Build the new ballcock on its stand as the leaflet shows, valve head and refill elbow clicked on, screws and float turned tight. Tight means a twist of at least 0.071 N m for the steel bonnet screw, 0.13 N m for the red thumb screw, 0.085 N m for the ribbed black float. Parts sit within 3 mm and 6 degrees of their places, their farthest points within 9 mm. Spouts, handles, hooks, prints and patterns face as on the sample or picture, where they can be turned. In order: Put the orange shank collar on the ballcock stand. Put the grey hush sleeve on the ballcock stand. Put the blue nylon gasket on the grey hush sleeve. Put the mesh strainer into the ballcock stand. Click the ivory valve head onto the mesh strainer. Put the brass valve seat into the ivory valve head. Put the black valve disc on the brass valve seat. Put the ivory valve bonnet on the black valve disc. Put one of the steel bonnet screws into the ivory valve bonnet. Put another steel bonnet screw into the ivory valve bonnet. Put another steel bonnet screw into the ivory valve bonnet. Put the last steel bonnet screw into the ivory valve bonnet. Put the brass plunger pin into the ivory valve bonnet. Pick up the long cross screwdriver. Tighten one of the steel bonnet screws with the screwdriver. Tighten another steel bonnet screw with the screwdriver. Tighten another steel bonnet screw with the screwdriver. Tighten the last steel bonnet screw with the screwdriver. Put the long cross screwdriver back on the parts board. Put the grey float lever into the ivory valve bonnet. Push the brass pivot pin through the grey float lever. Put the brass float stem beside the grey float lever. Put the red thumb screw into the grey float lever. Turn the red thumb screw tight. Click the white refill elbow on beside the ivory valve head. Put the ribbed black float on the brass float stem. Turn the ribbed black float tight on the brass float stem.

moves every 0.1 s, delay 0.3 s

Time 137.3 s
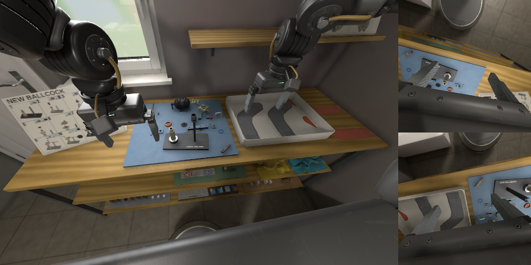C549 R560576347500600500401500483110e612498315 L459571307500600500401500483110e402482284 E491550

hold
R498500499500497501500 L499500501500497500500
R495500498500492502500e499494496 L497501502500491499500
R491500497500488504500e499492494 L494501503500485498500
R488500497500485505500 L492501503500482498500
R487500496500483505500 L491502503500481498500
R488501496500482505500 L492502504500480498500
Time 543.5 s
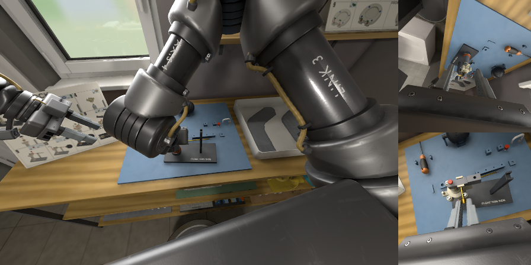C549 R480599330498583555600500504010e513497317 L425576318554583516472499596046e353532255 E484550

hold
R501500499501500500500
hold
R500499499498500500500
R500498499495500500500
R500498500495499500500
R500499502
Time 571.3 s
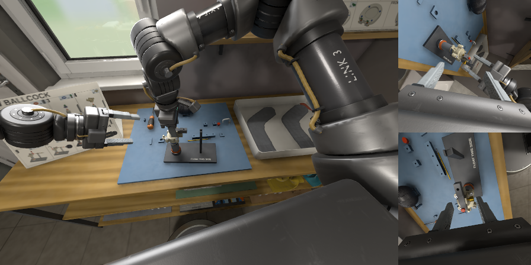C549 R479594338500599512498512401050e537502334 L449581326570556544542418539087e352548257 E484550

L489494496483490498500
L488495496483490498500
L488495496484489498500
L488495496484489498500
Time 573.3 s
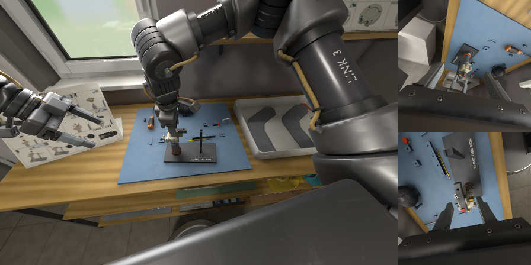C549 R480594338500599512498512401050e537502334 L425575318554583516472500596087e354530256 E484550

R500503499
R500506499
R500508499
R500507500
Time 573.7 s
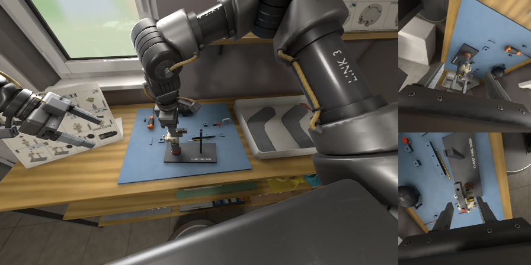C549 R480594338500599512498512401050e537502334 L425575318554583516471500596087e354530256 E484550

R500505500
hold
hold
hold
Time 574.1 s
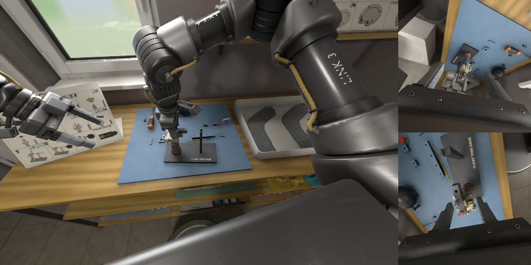C549 R480597338500599512498512401050e536504335 L425575318554583516471500596087e354530256 E484550

R500500500500500500460
R500500500500500500460
R500500500500500500460
R501500500500500500460
R500500499500500500467
hold
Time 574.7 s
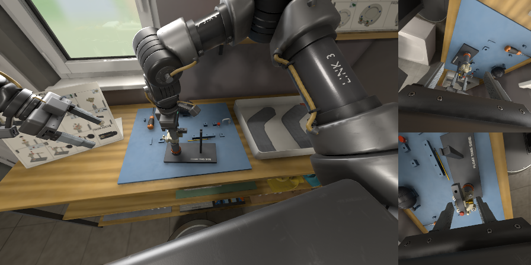C549 R479597338500599512498512401037e536504335 L425575318554583516471500596087e354530256 E484550

hold
hold
hold
hold
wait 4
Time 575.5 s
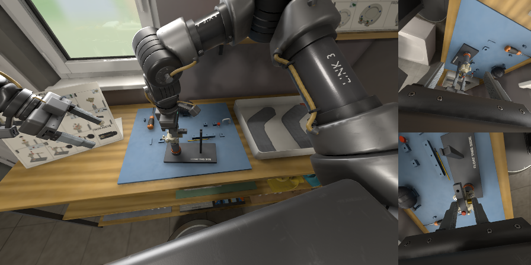C549 R479597338500599513498513401032e536504335 L425575318554583516471500596087e354530256 E484550

hold
hold
hold
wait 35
R501501500
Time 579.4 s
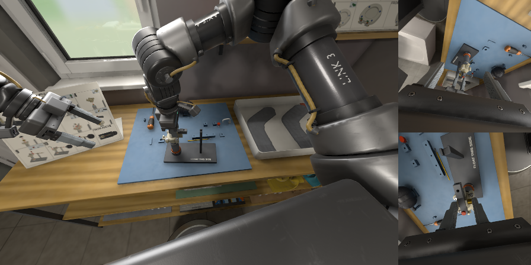C549 R479597338500599513498513401032e536504335 L425575318554583516471500596087e354530256 E484550

R501501501
R501502502499500500500
hold
R501502502
R501502502
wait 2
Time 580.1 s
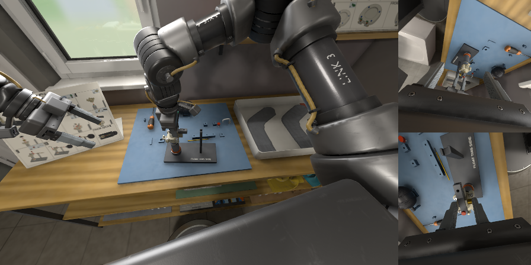C549 R479597339500599512498512401032e536505336 L425575318554583516471500596087e354530256 E484550

R500500501500500500500
hold
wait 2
R500500500500500500500
hold
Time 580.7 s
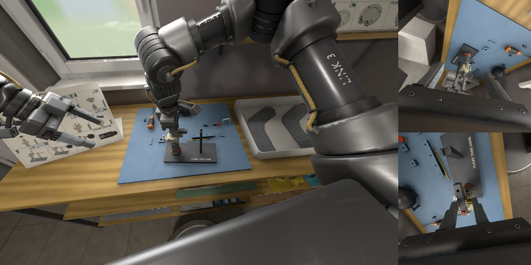C549 R479597339500599511499511401032e537505336 L425575318554583516471500596087e354530256 E484550

hold
hold
R500500500500500500510
R500500500500500500508
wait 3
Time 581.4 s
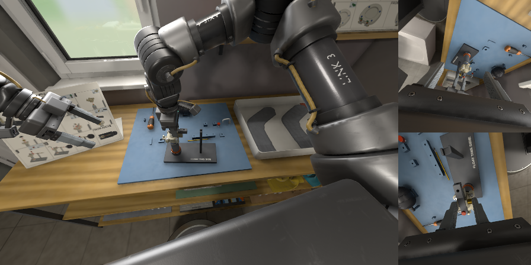C549 R479597339500599511499511401042e537505336 L425575318554583516471500596087e354530256 E484550

hold
R501493501501500500500
R503487503
R509483513499499501500
R516485524498498503500
R522489535497497505500
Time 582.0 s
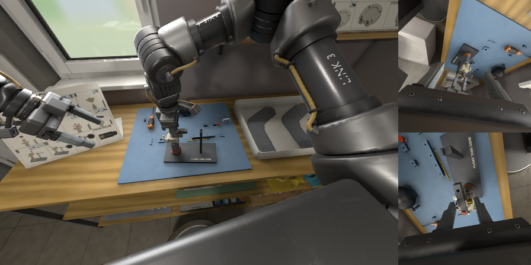C549 R480596339500599512499512401040e537504336 L425575318554583516471500596087e354530256 E484550

R526495540497497506500
R526507539497496506500
R521519533497496506500e530518513
R514535522497497505500e521526514
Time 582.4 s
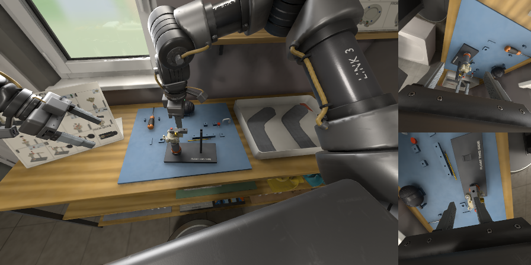C549 R485590348496599510501510400040e547502338 L425575318554583516471500596087e354530256 E484550

R506544511497497505500e514532515
R500550502497497506500e510537515
R497550498498497506500e510538514
R496551494498496506500e506538512
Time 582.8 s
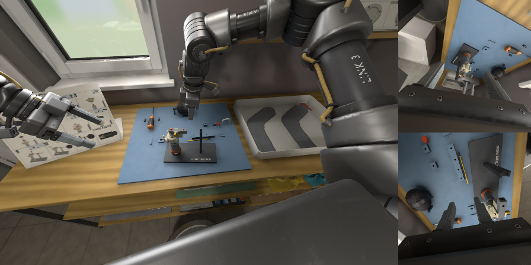C549 R494600362486599504506504400040e561513345 L425575318553583516471500596087e354530256 E484550

R496548494498496506500e506537510
R495542495498498505500e502531507
R495534496498499504500e499527505
R496519498
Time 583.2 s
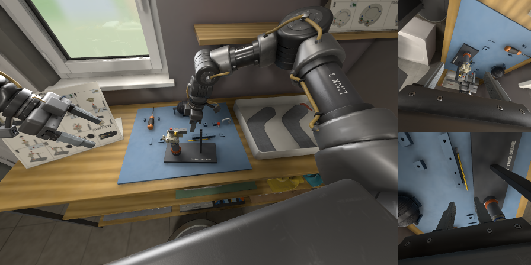C549 R493618361479598499510502401040e563525349 L425575318554583516471500596087e354530256 E484550

hold
hold
R500499499
hold
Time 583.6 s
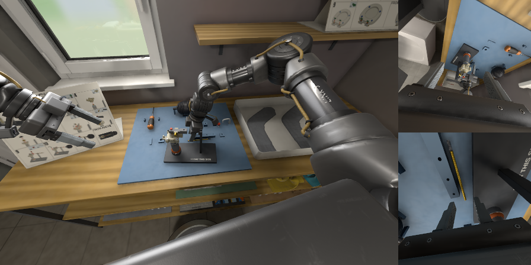C549 R491632359474597496512499401040e563536351 L425575318554583516471500596087e354530256 E484550

hold
R500500500500500500473
hold
hold
hold
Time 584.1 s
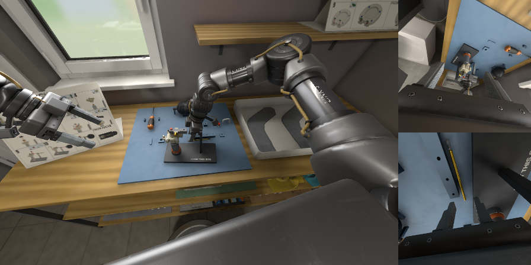C549 R491632359474596496512500401040e563536351 L425575318554583516471500596087e354530256 E484550

hold
hold
hold
hold
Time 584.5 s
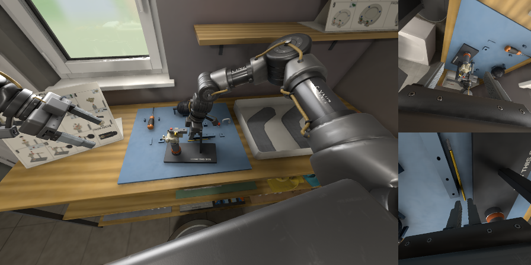C549 R491632359474596496512500401013e563536351 L425575318554583516471500596087e354530256 E484550

R500501500
R498507500
R497514500
R496516500
R497512500
hold
R500501499501500500500
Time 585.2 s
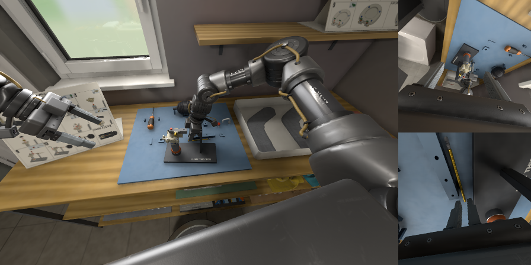C549 R490635359474596496512499401013e562538351 L425575318554583516471500596087e354530256 E484550

hold
R500500500
hold
hold
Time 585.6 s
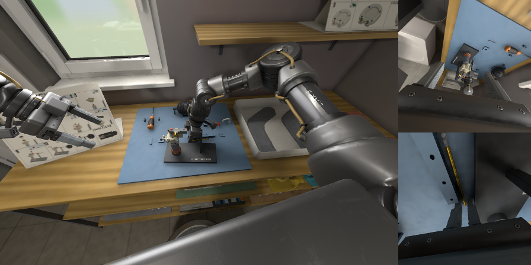C549 R489638359474596497512500401013e561541351 L425575318554583516471500596087e354530256 E484550

R500501500
R500502500
R500503500
R500503500
hold
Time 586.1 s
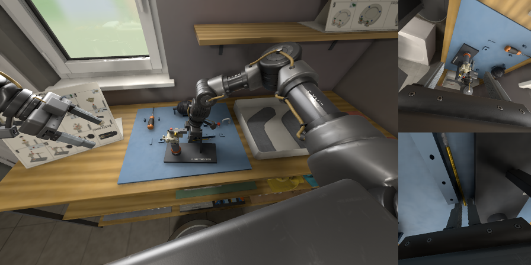C549 R489639359474597497512500401013e561541351 L425575318554583516471500596087e354530256 E484550

R500500500
hold
hold
hold
hold
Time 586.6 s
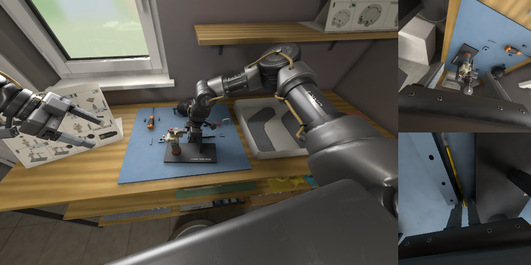C549 R489639359474597497512500401013e561541352 L425575318554583516471500596087e354530256 E484550

hold
R500500500500500500496
hold
R500500500500500500496
R500500500500500500497
hold
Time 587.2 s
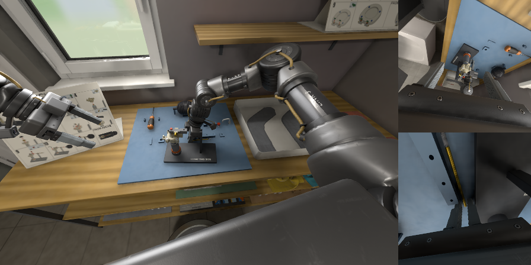C549 R489639359474597497512500401009e561541352 L425575318554583516471500596087e354530256 E484550

hold
hold
hold
R500500500500500500497
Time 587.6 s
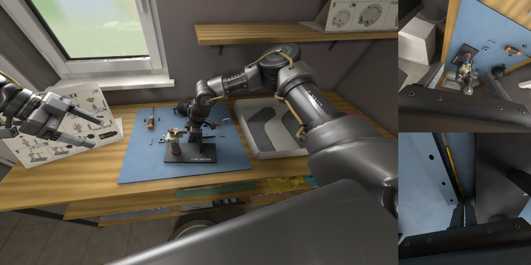C549 R489639359474597497512500401005e560541352 L425575318554583516471500596087e354530256 E484550

hold
hold
R500499500500501500504
R500499500500503500500
R500499500500505500500
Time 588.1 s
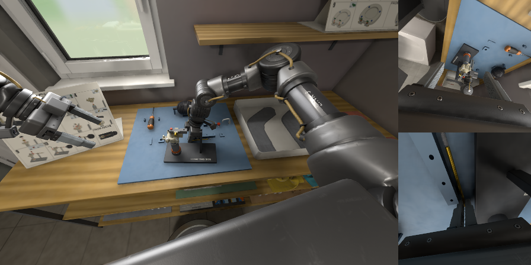C549 R489639359474597497512500401004e560541352 L425575318554583516471500596087e354530256 E484550

R500499500500507500500
R500500500500508500500
R500500500500507500500
R500500500500504500500
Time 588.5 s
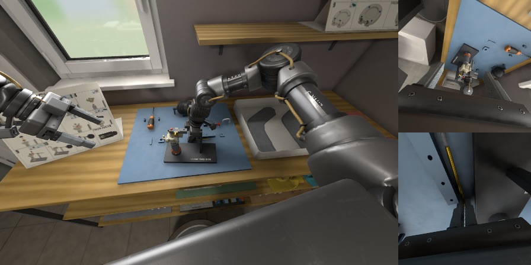C549 R489639359474597498507500400005e561541352 L425575318554583516471500596087e354530256 E484550

hold
R500500500
hold
hold
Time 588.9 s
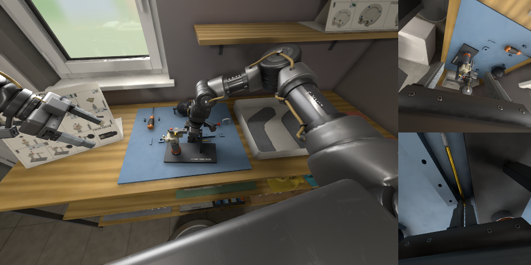C549 R489639359474597500499500400005e561542352 L425575318554583516471500596087e354530256 E484550

R500500500500500500510
R500500500500500499508
hold
R500500500500500500500
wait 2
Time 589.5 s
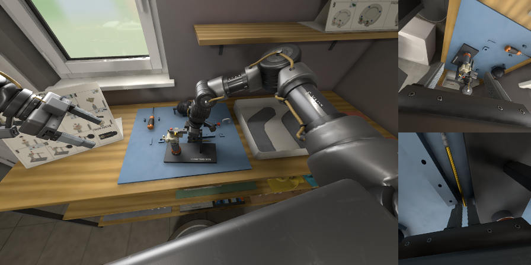C549 R489639359474597500499500400013e560542352 L425575318554583516471500596087e354530256 E484550

hold
hold
hold
R503485500
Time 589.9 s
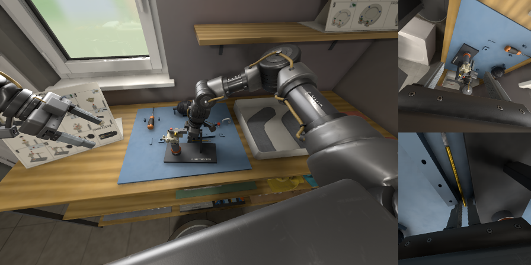C549 R489639359474597500499500400013e561542352 L425575318554583516471500596087e354530256 E484550

R509473502500500499500
R520475513500500495500
R531487522500500491500e502481497
R542496517500500487500
R548501502499500486500
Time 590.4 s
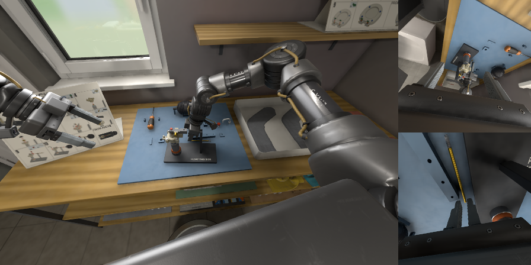C549 R491634360475597500499500400013e563538351 L425575318554583516471500596087e354530256 E484550

R542505485499500487500
R531506477500500489500
R516504482
R504501493500500497500
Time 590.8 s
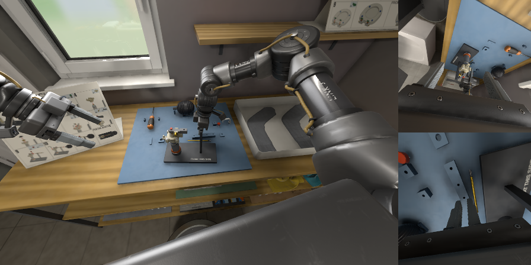C549 R506630365490600500499500400013e566532350 L425575318554583516471500596087e354530256 E484550

hold
hold
hold
hold
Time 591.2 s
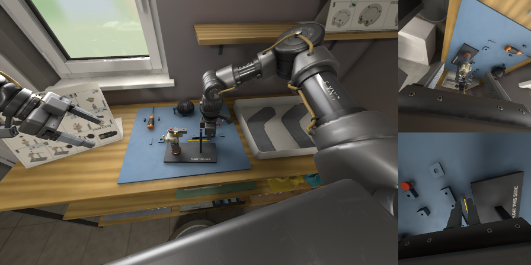C549 R514632359500600500499500400013e566531350 L425575318554583516471500596087e354530256 E484550

R500509499
R500516499
R500517499e497509502
R500512500
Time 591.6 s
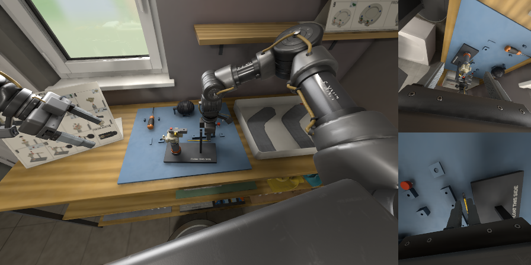C549 R514632359500600500499500400013e565532350 L425575318554583516471500596087e354530256 E484550

hold
hold
R500500500
hold
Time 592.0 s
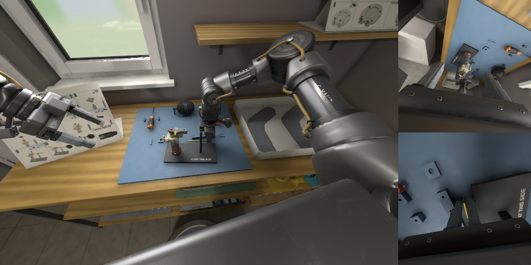C549 R514638359501600500499500400013e564535351 L425575318554583516471500596087e354530256 E484550

hold
hold
R500501500
R500502500
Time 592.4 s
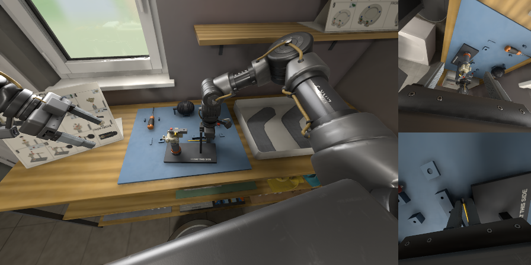C549 R514639359500600500499500400013e564535351 L425575318554583516471500596087e354531256 E484550

R500503500
R500503500
R500503500500501500500
R500500500500500500500
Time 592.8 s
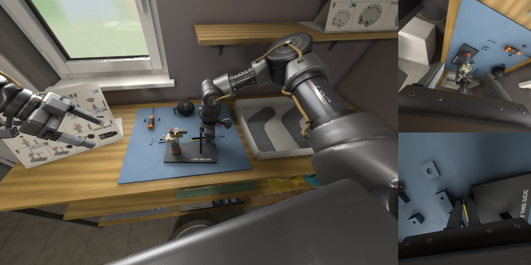C549 R514640359500600500499500400013e564536351 L425575318554583516471500596087e354531256 E484550

hold
R500500500500500500500
hold
hold
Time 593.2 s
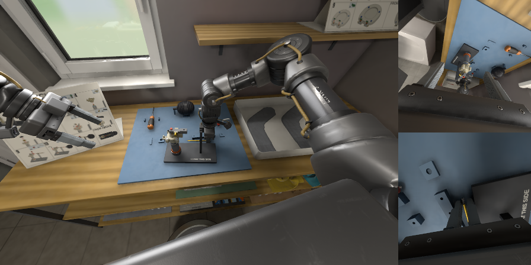C549 R514640359500600500499500400013e564536351 L425575318554583516471500596087e354531256 E484550

hold
R500500500500500500487
hold
hold
hold
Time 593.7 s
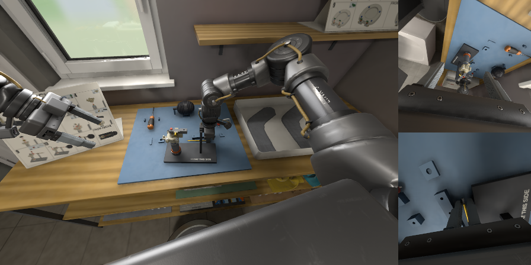C549 R514640359500600500499500400013e564536351 L425575318554583516471500596087e354531256 E484550

hold
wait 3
R501489499
R502478499
R505468500
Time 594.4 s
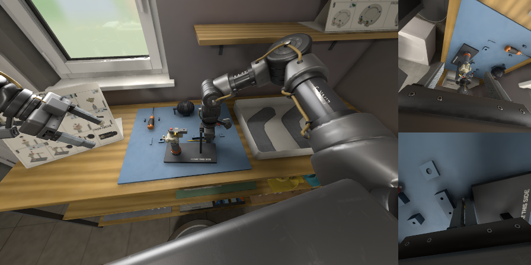C549 R514640359500600500499500400005e564536351 L425575318554583516471500596087e354531256 E484550

R510464499
R515458497500499500500
R519454494e524465488
R519452491500498500500e524463485
